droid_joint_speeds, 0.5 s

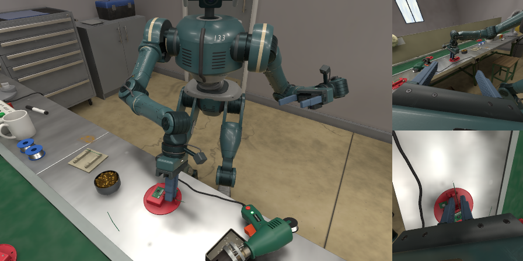R joints 67 -2 -64 61 -142 85 -32, 613 30 782, 41 1 -91, 91 -9 41, 14. L joints -32 22 65 128 -52 85 -81, 256 345 931, 63 -77 -7, -73 -56 -40, 90. Torso joints 266. Base. Camera 989 207 1310, -78 -21 -59, -26 97 0

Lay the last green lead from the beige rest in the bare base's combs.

[0.04, 0.01, 0.02, 0.04, 0.03, 0.06, 0.00, 0.87, -0.03, 0.04, -0.01, 0.04, -0.06, -0.06, 0.10, 0.27, 0.000, 0.000, 0.000, 0.000]
